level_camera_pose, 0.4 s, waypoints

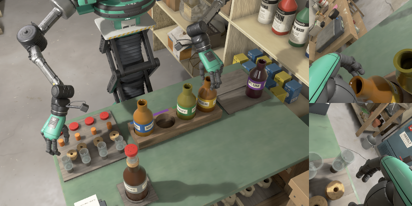R -390 960 720, -1 100 0, -41 0 -91, 48, tips 15 15 124, 24 79 125, 6 78 125, -10 40 66, -22 39 60. L 196 853 951, 5 100 2, -52 1 85, 53, tips 15 -13 124, 23 -80 126, 6 -81 125, -10 -40 66, -22 -39 60. Base. Camera 1043, -2 71 70, 100 3 0
R403740430499600500459500409048t500500500i500500500m500500500r500500500l500500500 L549713488505600502448501585053t500500500i500500500m500500500r500500500l500500500 B500500500

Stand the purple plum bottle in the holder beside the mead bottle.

R403740430499600500459500409049r500501500 L551707489505600502448501585052m500499500
